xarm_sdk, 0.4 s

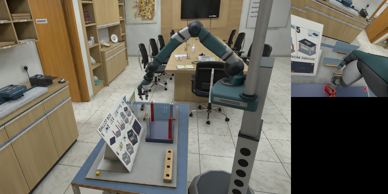R 592 235 229, -29 21 -93, 95 -7 -31, 16, tips 16 25 124, 15 69 125, 6 44 74. Base. Camera -136 1274 807, 52 -75 -41, -83 -55 -4
arm.set_servo_cartesian([591.7, 235.0, 228.6, -161.7, -10.6, 82.4])
arm.set_gripper_position(146)
arm.move_thumb(15.5, 24.8, 124.4)
arm.move_index(15.3, 68.7, 125.3)
arm.move_middle(6.3, 43.8, 74.2)
base.move(0.0, 0.0, 0.0)

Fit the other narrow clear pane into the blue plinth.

arm.set_servo_cartesian([623.9, 244.8, 225.5, -170.9, -7.1, 97.9])
arm.set_gripper_position(144)
arm.move_thumb(15.4, 24.9, 124.4)
arm.move_index(15.1, 68.8, 124.9)
arm.move_middle(6.3, 44.0, 74.4)
base.move(0.2, 0.0, 0.0)
